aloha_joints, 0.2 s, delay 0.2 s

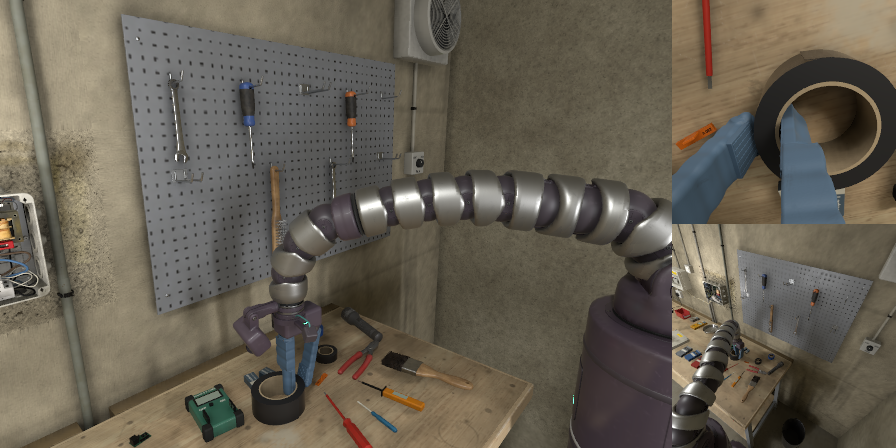R joints -20 28 -9 5 2 25 42, 621 373 30, 0 0 -100, 10 100 0, 22. Torso joints 340. Camera 21 874 595, 66 -71 -24, -73 -68 0
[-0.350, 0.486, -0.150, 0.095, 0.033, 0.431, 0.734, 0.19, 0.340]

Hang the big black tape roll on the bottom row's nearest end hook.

[-0.351, 0.434, -0.165, 0.152, 0.061, 0.387, 0.755, 0.07, 0.340]
